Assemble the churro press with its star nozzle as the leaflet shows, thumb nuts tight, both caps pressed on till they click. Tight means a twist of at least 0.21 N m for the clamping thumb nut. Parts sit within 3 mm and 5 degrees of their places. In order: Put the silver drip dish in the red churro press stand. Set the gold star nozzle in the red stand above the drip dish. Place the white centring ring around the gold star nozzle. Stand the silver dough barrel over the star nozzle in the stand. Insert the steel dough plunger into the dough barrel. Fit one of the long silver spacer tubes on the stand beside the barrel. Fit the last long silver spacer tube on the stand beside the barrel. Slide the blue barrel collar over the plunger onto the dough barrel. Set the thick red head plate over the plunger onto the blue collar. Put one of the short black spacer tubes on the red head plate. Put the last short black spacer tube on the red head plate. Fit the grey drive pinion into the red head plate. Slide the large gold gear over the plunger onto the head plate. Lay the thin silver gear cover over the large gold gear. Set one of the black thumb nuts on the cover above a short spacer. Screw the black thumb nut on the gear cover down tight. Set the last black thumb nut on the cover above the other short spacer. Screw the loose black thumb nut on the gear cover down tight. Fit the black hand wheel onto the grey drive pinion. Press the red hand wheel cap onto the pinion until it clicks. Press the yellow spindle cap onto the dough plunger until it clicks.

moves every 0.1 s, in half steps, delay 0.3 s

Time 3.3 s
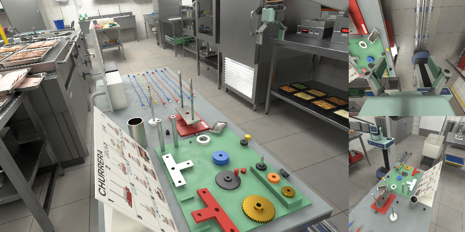C529 R600555488500600500595500531096e616506471

hold
R500494500
R500480500e500480500
R500462500e500462500
R500446500e500446500
R500440500e500440500
R500444500e500444500
R500456500e500456500
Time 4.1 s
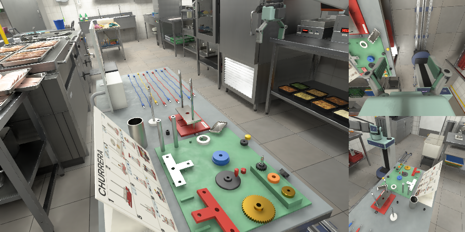C529 R600552488500600500595500531096e616503471

hold
hold
hold
hold
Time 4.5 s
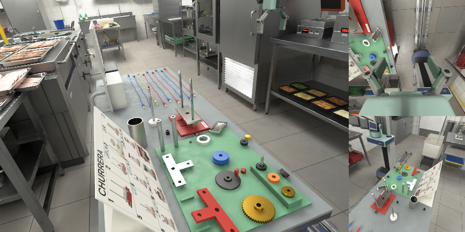C529 R600543488500600500595500531096e616494471

B501500501
R500500500 B505500507
B512500516
B520500526
B528500536
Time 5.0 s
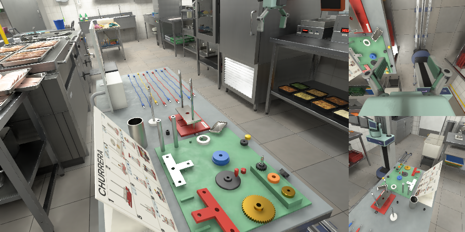C529 R600542488500600500595500531096e616493471

B535499545
B542497554
B548495561
B554493568
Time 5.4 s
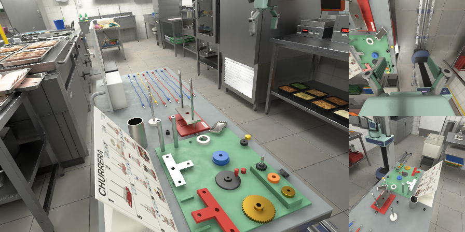C529 R588542486500600500593500538096e605493470

B559489574
B563485579
B566481582
B567476584
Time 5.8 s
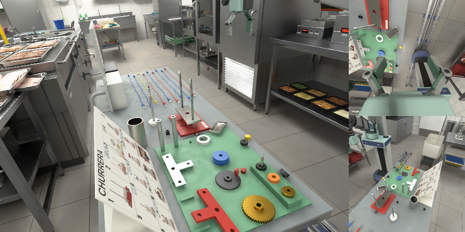C529 R561542480500600500585500553096e581493467

B567471586
B565468586
B562465585
B557462582
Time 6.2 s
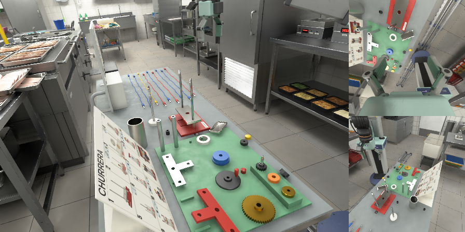C529 R531542467500600500571500571096e553493459

B551460579
B546461575
B540462569
B533464562
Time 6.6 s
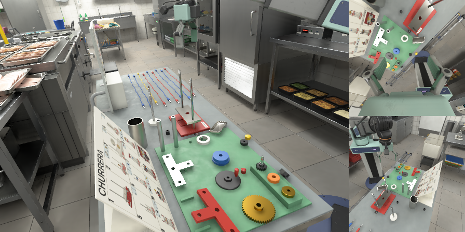C529 R510542451500600500551500586096e533493448

B527468554
B522473546
B517477538
B511483528
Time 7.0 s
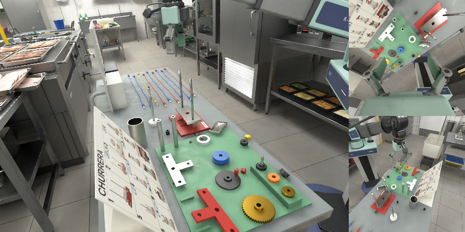C529 R501542435500600500533500594096e524493436

B507489518
B503495508
hold
hold
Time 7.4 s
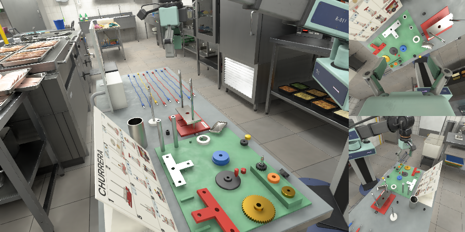C529 R500542425500600500522500598096e523493429

hold
hold
hold
hold
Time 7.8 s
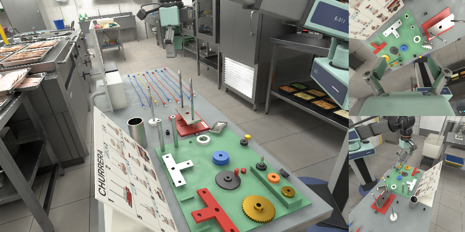C529 R500542423500600500521500598096e523493428

hold
R507510506500496500473
R515522515500488500500
R530544533497476499500
R545564548495466498500
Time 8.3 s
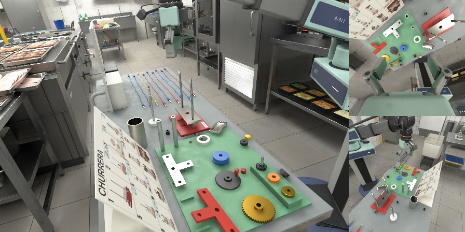C529 R500542423500600500521500598096e523493428

R556582558495458498500
R563592564495452498500
R564596568496450500500
R565596570494450501500
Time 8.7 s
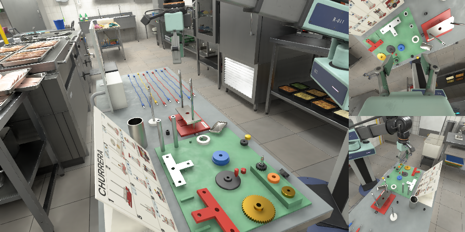C529 R503547427501600499511501599069e526498433

R567596569494450501500
R567596569494450501500
R567596569494450501500
R565596570494450501500
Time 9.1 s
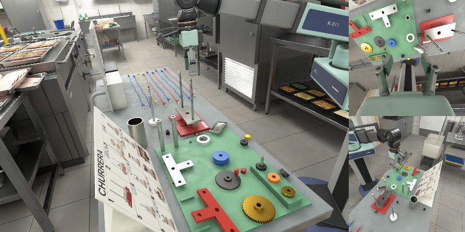C529 R513562438502600496484504599069e536512443

R568596571494450501500
R567596569494448501500
R567596569494448502500
R565596570493450503500
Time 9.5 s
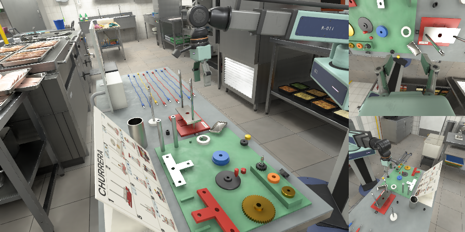C529 R524578449503600493458508590069e547525454

R565596570493450503500
R564598568493450503500
R559602560494452502500
R550606550494458502500
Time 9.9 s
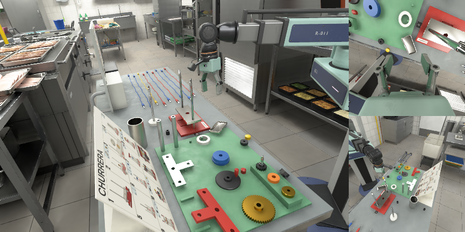C529 R535594460504599490434510574069e557539465

R536612537496472502500
R524612525
R512594512
R505570507
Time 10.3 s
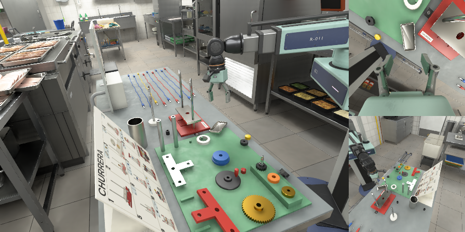C529 R544610469506599487417512554069e566552474

R502540504
hold
hold
hold
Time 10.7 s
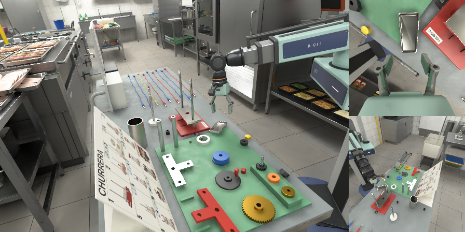C529 R547626473506599486413512549069e568565477

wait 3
R499506498501500502500
R499514498
R498528496503500503500
R498538496503502503500
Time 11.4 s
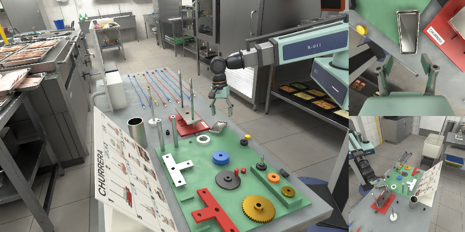C529 R547628473506599487413512549069e568567477

R499544498503502503500
R500544500
R500538500
R500528500
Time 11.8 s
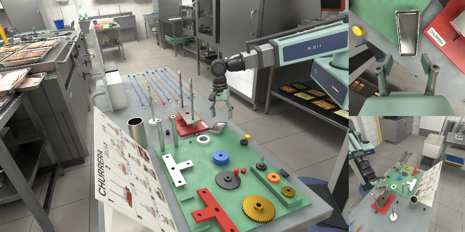C529 R547632472505599488413510549069e569570476

hold
R500508500
hold
R500502500500500500460
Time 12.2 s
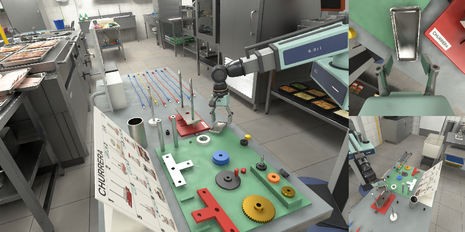C529 R547638472504599489414509550069e569575476

R500500500500500500460
R500500500500500500460
hold
R500500500500500500460
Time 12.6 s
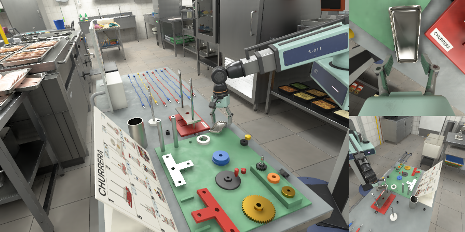C529 R547639472504599489414509550069e569576476

R500500500500500500490
R500500500500500500490
R500500500500500500490
hold
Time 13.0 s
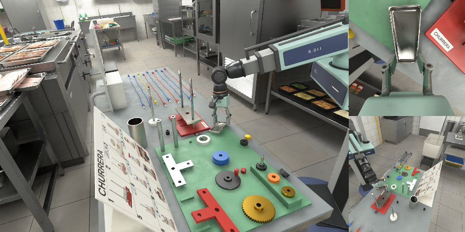C529 R547639472504599489414509550050e569576476

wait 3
R500486500
R500470500
R498442505
R497420512500502500500
R496416526503516501500
R493424538506532499500
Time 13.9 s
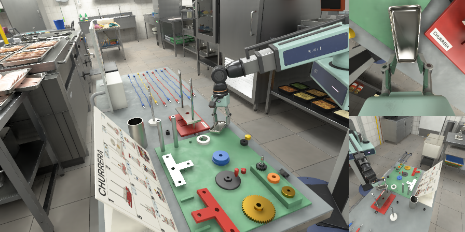C529 R547637472504599489414509550050e569575476

R490440552510552498500
R485454561513566499500
R484468568513574499500
R485482570513576501500
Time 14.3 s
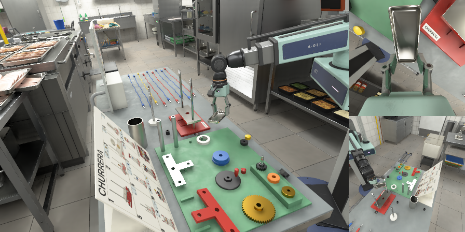C529 R547625475503599490417508555050e569564478

R487500565512570502500
R488518558510560502500
R491544543507540501500
R494564531
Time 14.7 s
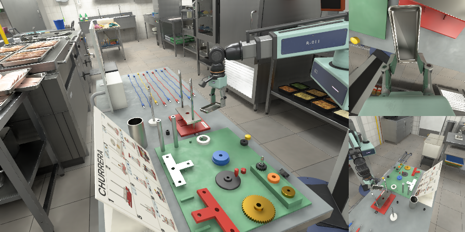C529 R544619486501600495444505582050e568559483

R496568517
R499558507
R499536503
R500518500
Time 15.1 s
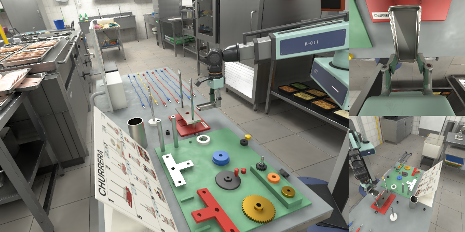C529 R543624494500600500467500595050e567563488

hold
hold
hold
hold
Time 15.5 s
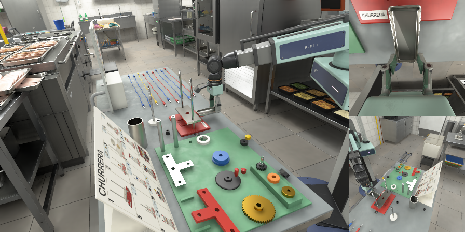C529 R543632495500600500468500595050e566570489

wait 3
R489500496
R474500491
R453502483
R438502479499500498500
R428502475
R423502474
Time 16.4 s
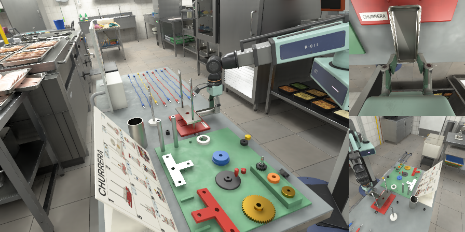C529 R541632494500600500468500595050e565570488

R425506474
R433508477
R446514482
R461518486
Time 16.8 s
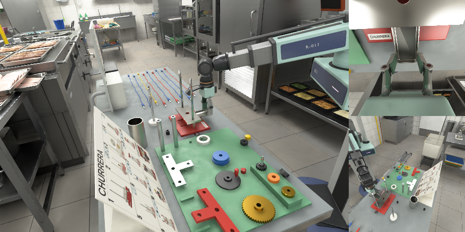C529 R531632490501600500468500595050e554570486

R477522493
R488520497
R495514498
hold
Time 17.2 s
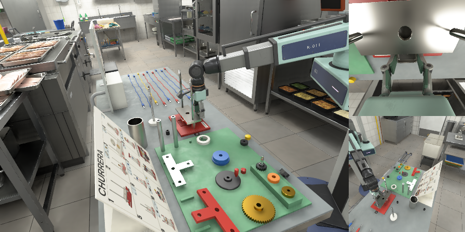C529 R521634487501600500468500595050e545572483

hold
hold
R500500500500500500511
hold
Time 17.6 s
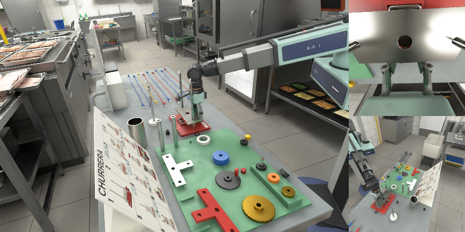C529 R520637487501600500468500595050e543575483

hold
hold
hold
hold
R500486500
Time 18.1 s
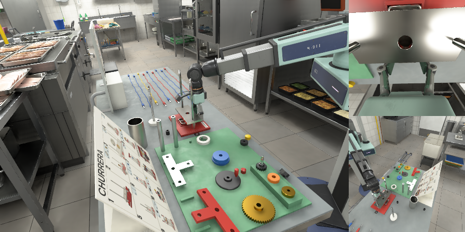C529 R520637487501600500468500595061e543575483

R500470500
R500438500
R502408499
R502382499
R503364497
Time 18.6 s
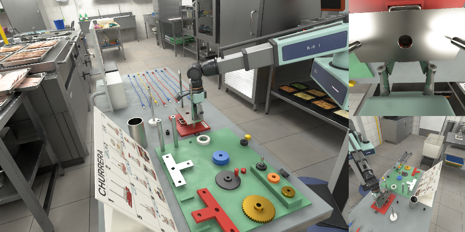C529 R520635487501600500468500595061e543573483

R508360483
R516366462500498500493
R531390432500488500500
R543420403500480500500
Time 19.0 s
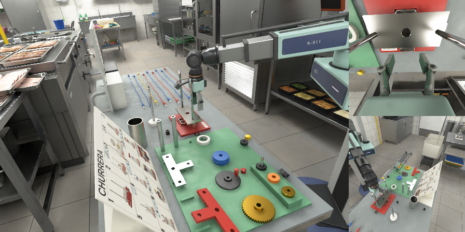C529 R520619487501600500468500595061e544559483

R554456383500472500500
R557486370500472500500
R560506367500472500500
R561516364500472500500
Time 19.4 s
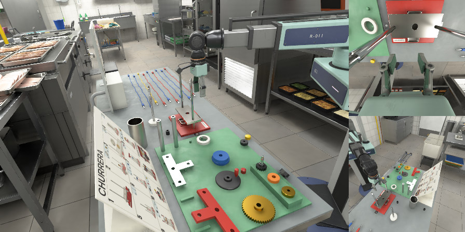C529 R524600478500600500464500593054e548543475

R561520364498474501500
R561522364498474501500
R562522366497474499500
R562522366499474498500
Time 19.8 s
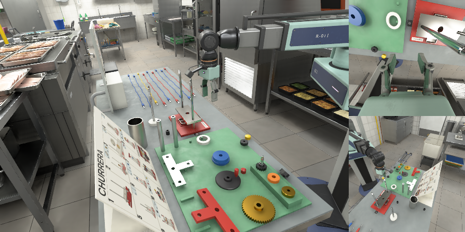C529 R533599457500600501450499587054e557542458

R561520364499474498500
R561520364498474501500
R561522364498474501500
R562522366498474501500
